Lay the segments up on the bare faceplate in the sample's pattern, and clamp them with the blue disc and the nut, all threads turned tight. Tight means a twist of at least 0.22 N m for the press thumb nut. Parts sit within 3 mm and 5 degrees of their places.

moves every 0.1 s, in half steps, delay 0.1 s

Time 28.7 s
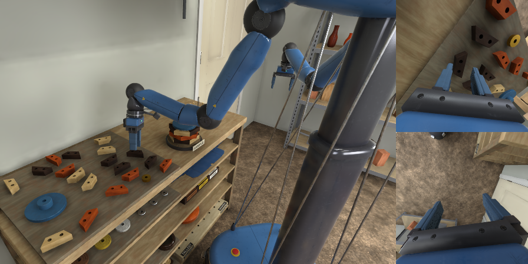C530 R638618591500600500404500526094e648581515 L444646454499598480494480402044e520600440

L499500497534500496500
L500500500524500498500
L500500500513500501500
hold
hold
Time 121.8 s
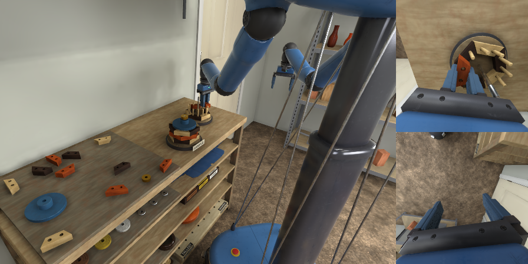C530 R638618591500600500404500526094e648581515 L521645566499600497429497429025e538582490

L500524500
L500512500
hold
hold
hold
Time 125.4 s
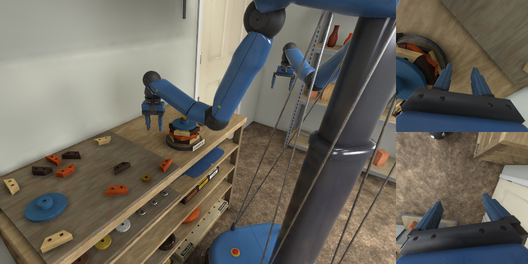C530 R638618591500600500404500526094e648581515 L464640474500600501400500509045e532603439

L546510386498522499500
L547510389498520499500
L546510390498520499500
L542512397500520500500
L533520422500516500500
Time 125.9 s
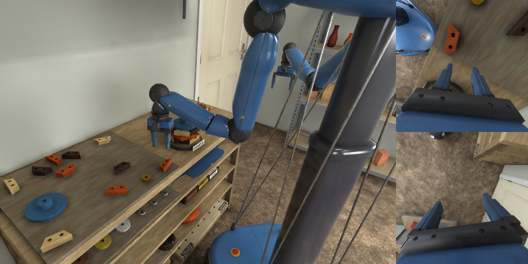C530 R638618591500600500404500526094e648581515 L475642446501600501404500527045e552606430

L521528450497510501500
L509520475
hold
hold
hold
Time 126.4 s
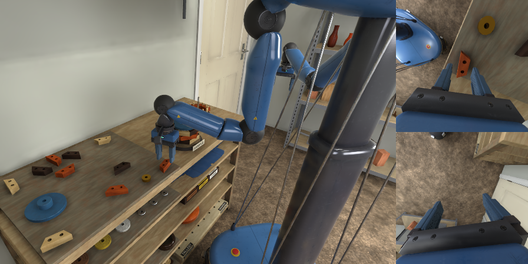C530 R638618591500600500404500526094e648581515 L479646436500600500406500533045e556605429

hold
hold
hold
L498512499
L496524500501502498500
L497530501
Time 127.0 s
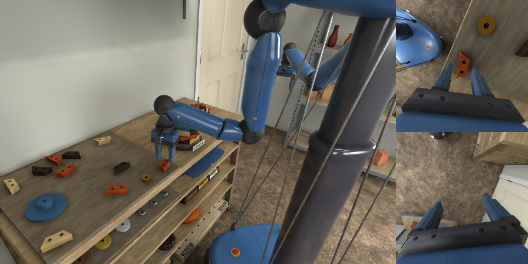C530 R638618591500600500404500526094e648581515 L478649436501600500406501534045e556605429

L497528501
L500526500
L501522498
hold
L500502500
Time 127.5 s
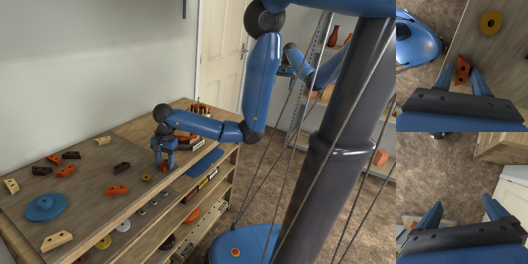C530 R638618591500600500404500526094e648581515 L478655436501600500406501534045e557605429

L500500500499500502460
L500500500500500500460
L500498500500500500460
L500498500500500500463
L500500500
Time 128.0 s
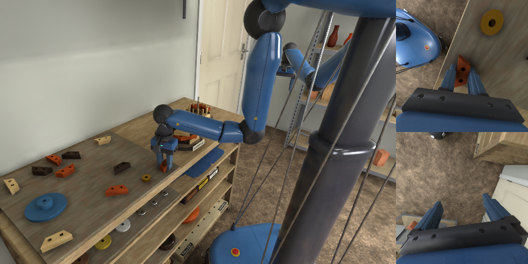C530 R638618591500600500404500526094e648581515 L478655436501600500406501534025e557605429

hold
hold
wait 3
L500474500
L498448503
L489436528501500503500
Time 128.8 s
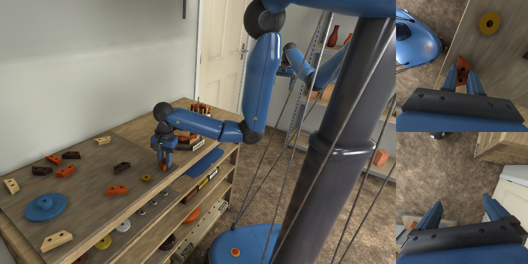C530 R638618591500600500404500526094e648581515 L478650437500600500406500534025e556605429

L478434559502498505500
L467448587502498508500
L457466604505500507500
L453474611504500505500
L456474615505498503500
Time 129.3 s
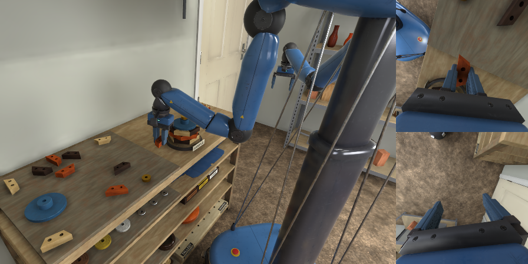C530 R638618591500600500404500526094e648581515 L467636464494600502406494533025e542605433

L465474616505498503500
L476472615507498504500
L491470617507498504500
L503470617507498504500
L517472613508498502500
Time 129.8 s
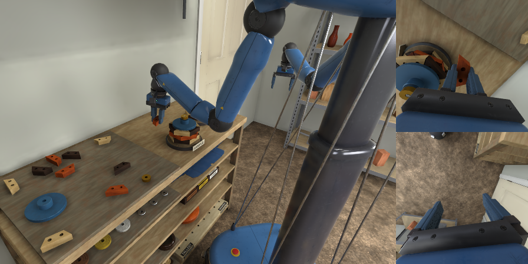C530 R638618591500600500404500526094e648581515 L465628497491599507405489530025e529601446

L532472610507498499500
L549472604507498499500
L565476596509498500500
L579478588509498500500
L590482581507500499500
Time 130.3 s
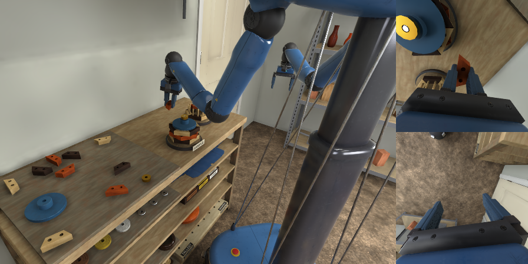C530 R638618591500600500404500526094e648581515 L480622522490599513405487528025e530599457

L595484576506500497500
L598488574506498494500
L598492574501498494500
L599496572499500493500
L598500571498500492500
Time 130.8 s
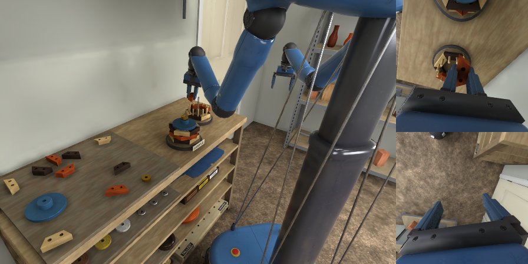C530 R638618591500600500404500526094e648581515 L510619544495599515404491526025e537597467

L593506566495498493500
L571520549494498494500
L543538529493500496500
L519544511493500496500
L506540501493500496500
